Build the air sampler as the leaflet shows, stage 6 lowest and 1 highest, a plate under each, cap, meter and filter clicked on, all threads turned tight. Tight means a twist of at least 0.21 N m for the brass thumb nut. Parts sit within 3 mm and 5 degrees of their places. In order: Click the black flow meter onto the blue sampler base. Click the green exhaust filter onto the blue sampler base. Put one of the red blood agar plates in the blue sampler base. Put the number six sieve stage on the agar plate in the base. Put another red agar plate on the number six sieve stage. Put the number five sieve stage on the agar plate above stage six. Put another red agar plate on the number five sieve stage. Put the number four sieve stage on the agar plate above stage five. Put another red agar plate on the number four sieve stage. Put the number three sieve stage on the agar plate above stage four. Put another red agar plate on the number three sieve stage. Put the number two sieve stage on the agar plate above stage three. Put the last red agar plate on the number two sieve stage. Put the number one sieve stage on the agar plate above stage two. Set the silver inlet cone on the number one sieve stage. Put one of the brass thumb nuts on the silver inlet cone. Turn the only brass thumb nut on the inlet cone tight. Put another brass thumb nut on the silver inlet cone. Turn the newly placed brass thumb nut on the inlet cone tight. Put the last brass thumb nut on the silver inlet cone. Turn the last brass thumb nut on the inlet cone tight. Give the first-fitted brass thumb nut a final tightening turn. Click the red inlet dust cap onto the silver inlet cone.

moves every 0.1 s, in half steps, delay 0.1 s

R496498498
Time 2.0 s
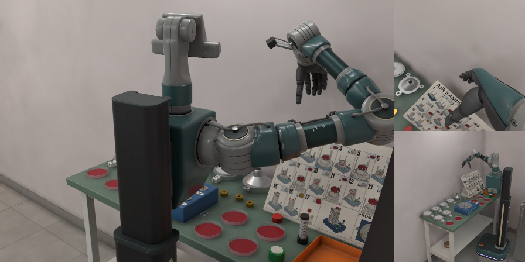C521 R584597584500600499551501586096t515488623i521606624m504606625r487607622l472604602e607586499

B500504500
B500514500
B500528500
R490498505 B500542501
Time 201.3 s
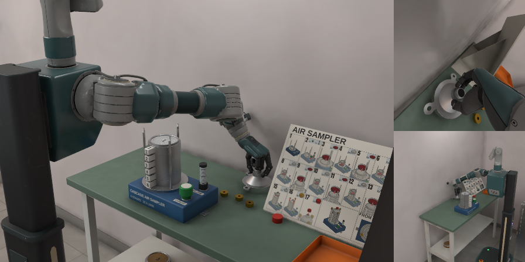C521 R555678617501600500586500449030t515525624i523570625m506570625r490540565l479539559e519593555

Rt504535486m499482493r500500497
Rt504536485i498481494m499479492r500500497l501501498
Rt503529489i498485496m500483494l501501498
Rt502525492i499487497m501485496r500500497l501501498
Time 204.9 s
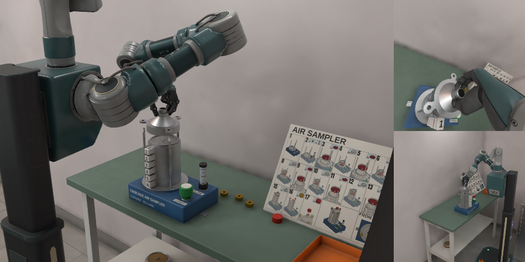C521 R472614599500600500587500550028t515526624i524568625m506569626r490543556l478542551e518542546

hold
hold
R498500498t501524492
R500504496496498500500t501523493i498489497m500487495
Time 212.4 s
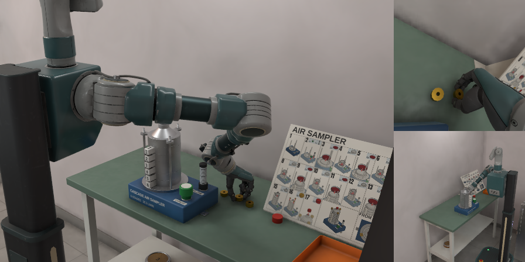C521 R535689593500600500587500549023t515528625i524564626m506567626r490540566l479539560e534589518

Rt501515495i499494498m500493497r500500497l501500497
Rt501518493i499492497m500489496r500500497l501501497
R498494500t502521492i499490497m500487495r500500497
R494474502500498500500t502523492i498489497m500485495r500500497l500500498
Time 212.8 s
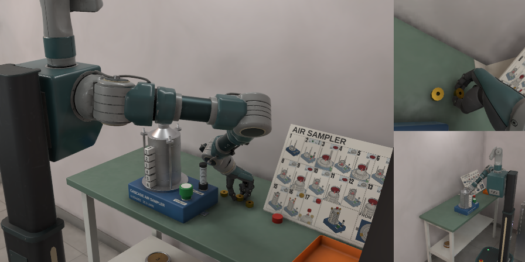C521 R535690592500600500587500549019t516532623i523564624m506568625r490540563l479540557e534590518

R488448503500492500500i498489497r500500497l500500498
R471426510502480500500t502522492m499486495l500500498e507458479
R451414515500470500500t502521492i499491497m499488495r500501497l500501498
R439410520500464500500m499487495l500501498
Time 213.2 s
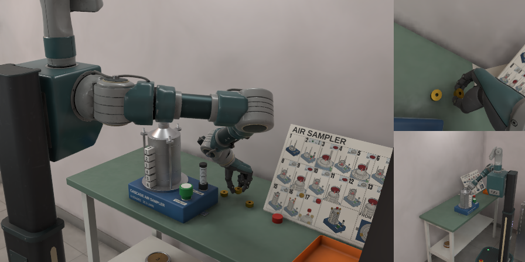C521 R533681593500600500583500555018t516532623i523563624m506567625r490540559l479540554e535584515

R435412521500462500500t502522491l500501498
R435412523500462500500t502523491i498490497r499501499
R433412523500464500500t501522492i498491497r499501499
R433414523500464500500t501521492e498450500
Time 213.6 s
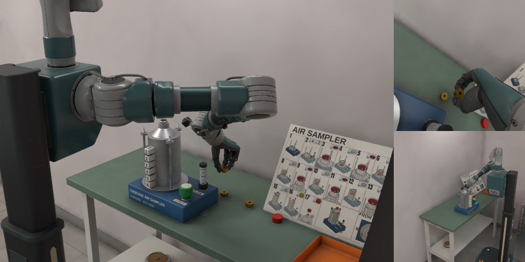C521 R520662598500600500566500575018t516532623i524563625m506567625r490541557l478541552e535575512

R431416523500464500500i499491497r500501499
R431416523500462500500t501520493m500488496
R431416523500462500500i499492498r500501499
R431416523498464500500t501519493
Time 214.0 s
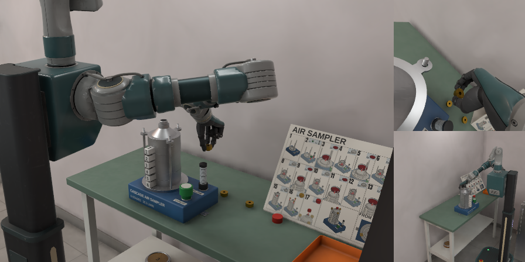C521 R507644603500600501544499590018t516532623i524563625m506567625r490542556l478542551e535566513

R429416523498464500500
R429418523500464500500t500517494i499493498m500489496
R431420523500464500500e485452517
R443432520500470500500t500516495e485458517
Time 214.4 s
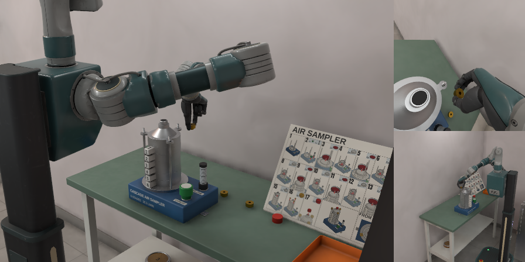C521 R493627608500600500518500598018t516532623i523563625m506567625r490543556l478542551e532556517

R457450515500478500500e489472513
R474478508500488502500e496490506
R490502501
R498512498t501516495i499494498m500490496
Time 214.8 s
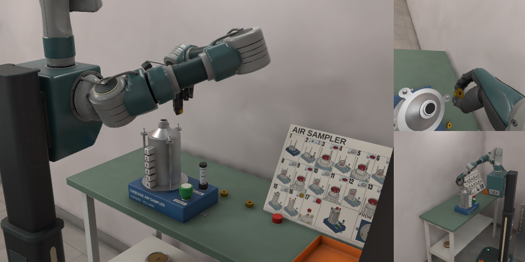C521 R484616611500600500502500600018t516531624i524563625m506567625r490543556l478542551e530549520

R498510498
Ri499495498
hold
hold
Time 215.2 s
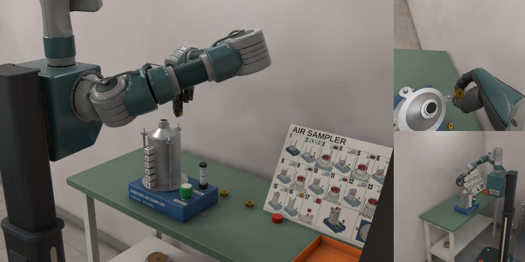C521 R484618611500600500501500600019t516531624i524563625m506567625r490543556l478542551e530550521

R496502500t501518493i499494498m500489495
R494506498502500498500t501521493i499492498m500487495
R492510499502500496500t501521492i499491498
R492510497500500496500t501522492m499486495
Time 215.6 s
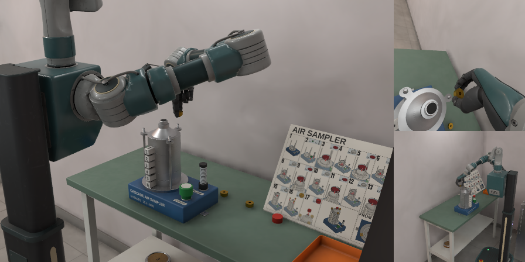C521 R483619611500600500502500600018t516532623i524563625m506567625r490543556l478542551e530551521

R494510498t501521492
R494510498500500498500t501520493i498492498m500487495
R496512498t501519494i499493498m500488496
R496512498t501517494i499494498
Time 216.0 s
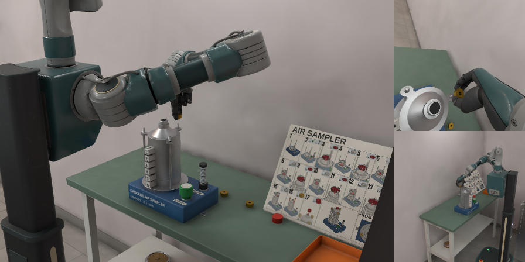C521 R483621611502600500501500600018t516532624i524562625m506567625r490543556l478542551e530551522

R496510498t501516495m500489496
R496510498t501514495i499496498m500490496
R498510500t501513496i499496499
R498512500
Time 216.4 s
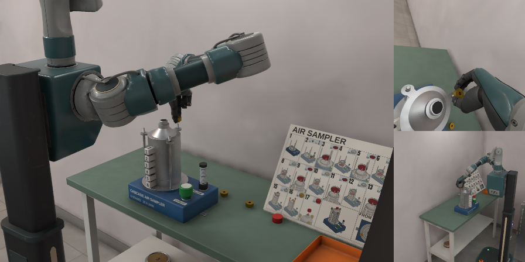C521 R482624611502600500502500600018t516531624i524562625m506567625r490543556l478542551e530553523

R498512500t501516495i499495499
R496510498i499494498
R496510498
R496510500t500515495i499495498
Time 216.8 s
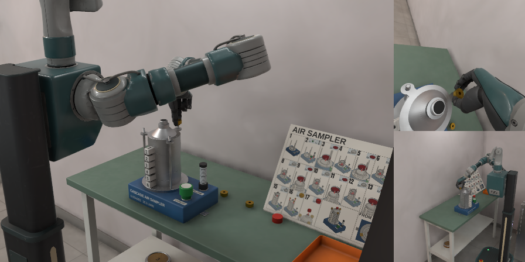C521 R483626611502600500501500600019t516531624i524563625m506567625r490543556l478542551e531554524

R498512500
R498512500
R498508498t501517495i499494499m500489496
R496498500t501520494m500489496
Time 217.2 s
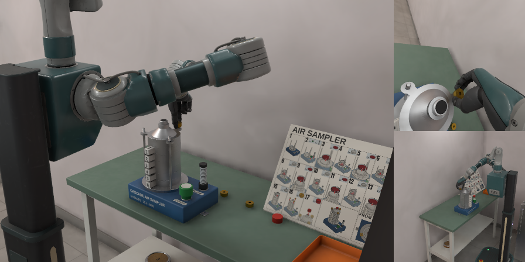C521 R483629611502600501501499600018t516531624i524562625m506566625r490543556l478542551e531555524

Rt501520493i499493498
Rm500488496
R498500498
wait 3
R496500500500528500500t501518493i499494498
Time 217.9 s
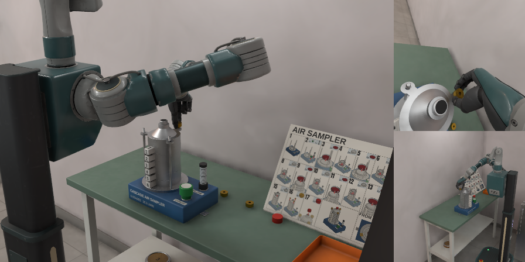C521 R483629611502600501502499600018t516531624i524562625m506567625r490543556l478542551e531555524

R496500500500566504500
R496502502500590504500
R496500502500596502500
R496500500498596500500t501520493m499487494
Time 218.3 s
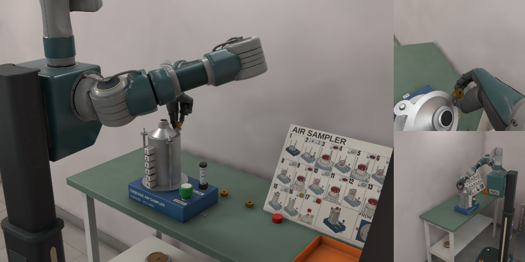C521 R483629611500600500539500592018t516532623i524562625m507567625r490543556l478542551e529556532

R496500500498596500500
R496500500500598500500
R496500498500598500500t502522493i498492498m500486495
R498500498498596500500t502523491i498491497m500485494
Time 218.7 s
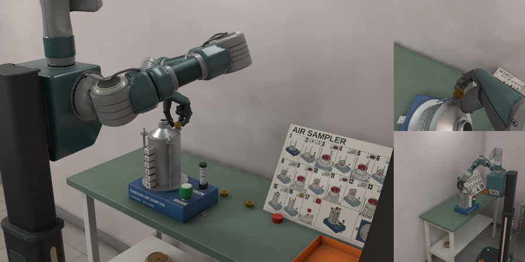C521 R483629612500600500589500545018t516532623i524563625m506567625r490543556l478542551e521556550

R498500498498596502500
R496502496498596502500t501521492m499485494
R496502496498596502500
R494500496498568500500t500520493i498491498m499486495
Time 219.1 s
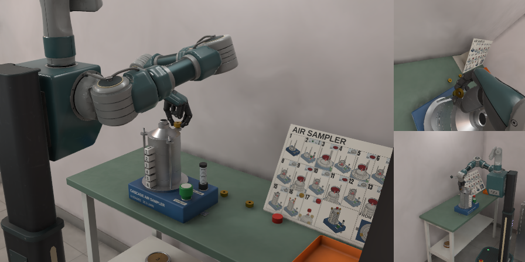C521 R483629612500600500597500477018t517532624i524563625m507567625r490543556l478542551e514560561

R494500496498532500500
hold
R494502494500500502500t499519493i498492497m500487495
Rt498517494m500488496
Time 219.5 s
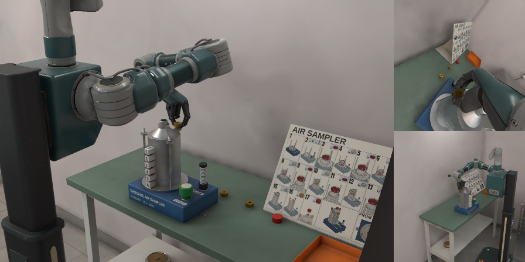C521 R484629612501600499585499448018t518532624i524563626m506567625r490543556l478542551e511563565

R492502497500500502500t498516495i499493498m500489496
R492502495500530502500t498517494e486476507
R493500492500570504500m499488495e483476511
R493500492500598504500t497518494e491498509
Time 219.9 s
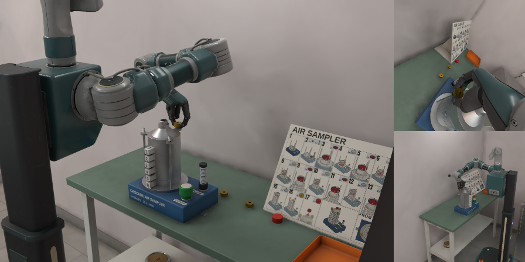C521 R484629612501600500584499446018t518532624i524564625m507567625r490543556l478542551e510561565

R493502492500606504500m499489496e502522504
R493500492500608504500e512526495
R491500493500608504500e519524487
R489502493500608504500t496518494i498495499m500491497e526520476
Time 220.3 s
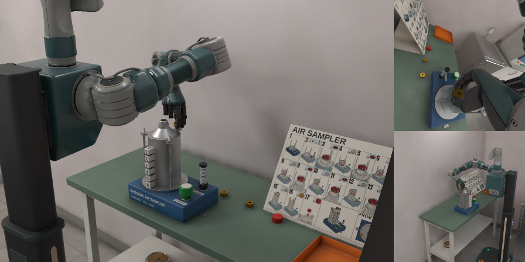C521 R484629612501600501521501402018t518531624i524563625m506565625r490543556l478542551e510562566

R490500495500608504500e534516466
R490500495502608504500t496517494i499498499m500493497
R490500497502608502500t496516495m500494498
R490500499502608502500t496516495i500499500m500495498
